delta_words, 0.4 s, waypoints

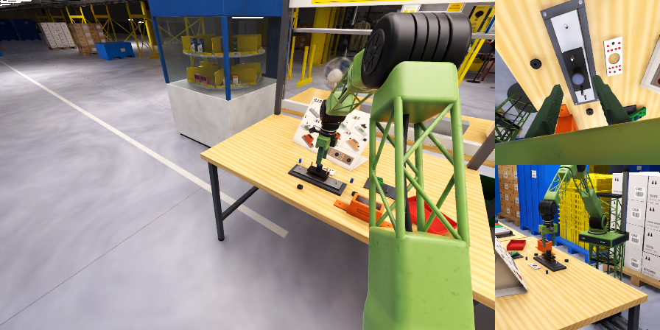R 347 547 808, 0 100 0, 62 0 78, 54. Base. Camera 666, 0 58 82, 100 0 0

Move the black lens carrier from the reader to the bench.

R right 1 down 66 away 1 tipaway 0 B500500500
